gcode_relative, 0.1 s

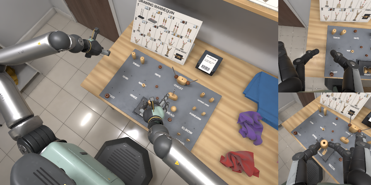R 476 -33 256, 51 49 -71, 70 -71 2, 16, tips 0 -19 144, 23 87 141, 0 16 146, -23 82 144. L 595 342 263, 50 0 -86, -1 -100 0, 30, tips 0 25 145, 23 -102 129, 0 -23 147, -23 -103 129. Base. Camera 304 -163 1049, 22 25 -94, 55 -83 -9

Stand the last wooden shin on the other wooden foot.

T1 G91 G1 X-0.1 Y-0.2 Z-6.4 A0.0 B0.0 C0.0 S1.5
T2 G91 G1 X0.0 Y0.0 Z0.0 A0.0 B0.0 C0.0 S30.5
